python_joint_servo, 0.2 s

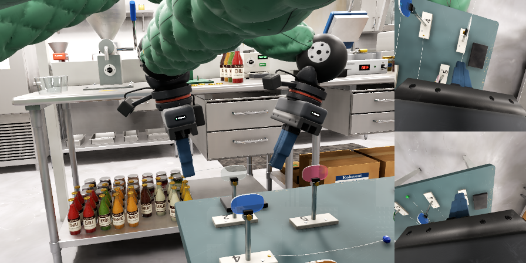R joints 101 -4 -95 103 -90 83 -82, 536 328 815, 14 2 -99, -17 99 0, 0. L joints -49 137 33 101 133 -79 40, 708 356 813, -40 -7 -91, -17 99 0, 0. Torso joints 443. Camera 552 -234 1004, 1 98 -21, 100 -2 -4
right.servo_j([1.758, -0.070, -1.657, 1.799, -1.566, 1.450, -1.439])
right.gripper.move(0.000)
left.servo_j([-0.862, 2.383, 0.574, 1.755, 2.327, -1.383, 0.691])
left.gripper.move(0.000)
torso.move(0.443)

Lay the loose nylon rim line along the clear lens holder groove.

right.servo_j([1.758, -0.075, -1.655, 1.796, -1.563, 1.451, -1.438])
left.servo_j([-0.859, 2.378, 0.571, 1.756, 2.323, -1.384, 0.689])
